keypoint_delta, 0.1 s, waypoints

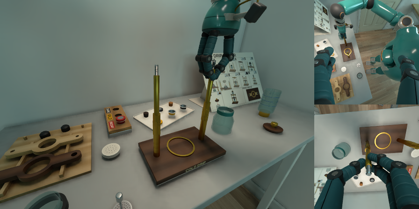R 143 61 332, 0 100 0, -92 0 -40, 0, tips 0 -9 145, 12 10 146, -12 4 145. L -125 -329 164, 69 72 -6, 9 -17 -98, 126, tips 0 75 145, 12 -74 147, -12 -74 147. Base. Head -9 24. Camera 1052, 0 41 91, 100 0 0

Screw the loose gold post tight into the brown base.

R500500499499500489496500507t500507497i500496499m500498499 L499500500499500499502499499 B500500500 E499500
